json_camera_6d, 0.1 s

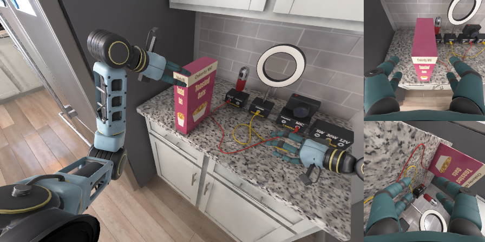R 320 80 523, -50 -14 86, -64 -61 -47, 49, tips 19 -33 131, 19 33 131, -19 33 131, -19 -33 131. L -33 -158 512, 53 -3 84, 77 44 -47, 96, tips 18 56 131, 19 -56 131, -19 -56 131, -19 56 131. Base. Camera 554, 0 -73 -68
{"right": {"position": [0.320, 0.080, 0.523], "rotation": [-0.590, 0.780, -0.210, -0.637, -0.609, -0.472], "gripper": 0.049, "thumb": [0.019, -0.033, 0.131], "index": [0.019, 0.033, 0.131], "middle": [-0.019, 0.033, 0.131], "ring": [-0.019, -0.033, 0.131]}, "left": {"position": [-0.033, -0.158, 0.512], "rotation": [0.357, -0.899, -0.255, 0.766, 0.438, -0.470], "gripper": 0.096, "thumb": [0.018, 0.056, 0.131], "index": [0.019, -0.056, 0.131], "middle": [-0.019, -0.056, 0.131], "ring": [-0.019, 0.056, 0.131]}, "base": [0.000, 0.000, 0.000]}

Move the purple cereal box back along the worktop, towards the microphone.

{"right": {"position": [0.320, 0.080, 0.523], "rotation": [-0.590, 0.780, -0.209, -0.637, -0.609, -0.472], "gripper": 0.049, "thumb": [0.019, -0.033, 0.131], "index": [0.019, 0.033, 0.131], "middle": [-0.019, 0.033, 0.131], "ring": [-0.019, -0.033, 0.131]}, "left": {"position": [-0.038, -0.157, 0.505], "rotation": [0.359, -0.899, -0.252, 0.765, 0.438, -0.472], "gripper": 0.096, "thumb": [0.018, 0.056, 0.131], "index": [0.019, -0.056, 0.131], "middle": [-0.019, -0.056, 0.131], "ring": [-0.019, 0.056, 0.131]}, "base": [0.000, 0.000, 0.000]}
